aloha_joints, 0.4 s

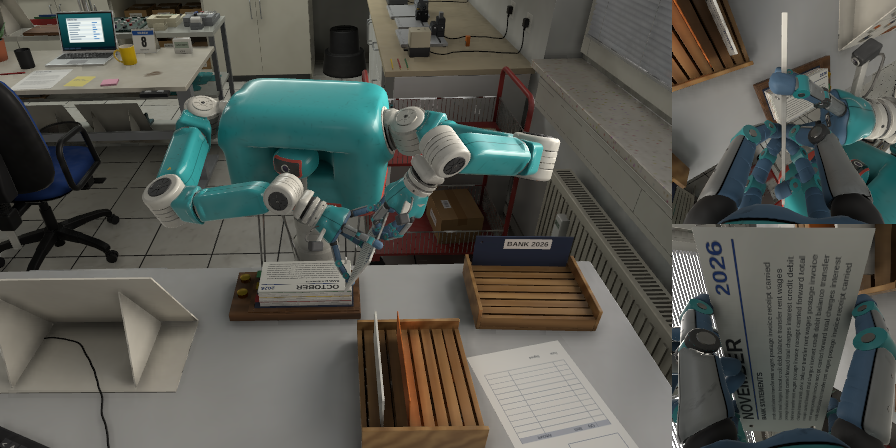R joints 82 12 -59 90 -110 43 52, 416 231 951, 9 88 -47, -74 -25 -62, 126, tips 0 -85 115, 84 0 116, 0 85 115, -88 0 114. L joints 73 78 -42 108 -57 87 2, 420 246 999, -4 -50 -87, 65 -67 35, 4, tips 0 9 123, 9 0 123, 0 -9 122, -8 0 123. Torso joints 321. Base. Camera 1230 325 1583, -80 -17 -57, -19 98 -2
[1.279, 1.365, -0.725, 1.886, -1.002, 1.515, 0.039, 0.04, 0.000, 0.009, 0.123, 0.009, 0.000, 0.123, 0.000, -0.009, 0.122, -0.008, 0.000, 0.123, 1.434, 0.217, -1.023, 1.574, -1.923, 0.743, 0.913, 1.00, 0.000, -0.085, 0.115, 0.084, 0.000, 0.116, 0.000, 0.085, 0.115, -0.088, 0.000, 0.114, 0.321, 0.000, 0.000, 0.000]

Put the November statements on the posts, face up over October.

[1.280, 1.365, -0.724, 1.886, -1.000, 1.515, 0.039, 0.00, 0.000, 0.000, 0.117, -0.004, 0.002, 0.115, 0.000, 0.003, 0.115, 0.006, 0.002, 0.115, 1.430, 0.209, -1.026, 1.569, -1.935, 0.737, 0.921, 1.00, 0.000, -0.074, 0.121, 0.071, 0.000, 0.122, 0.000, 0.073, 0.122, -0.071, 0.000, 0.121, 0.321, 0.000, 0.000, 0.000]
